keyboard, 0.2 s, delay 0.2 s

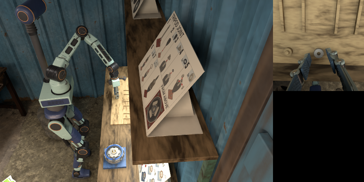R -201 1279 1447, 1 100 0, 34 -1 -94, 44. Base. Camera 2135, -1 65 76, 100 2 0

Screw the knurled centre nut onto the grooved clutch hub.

> a2 f10
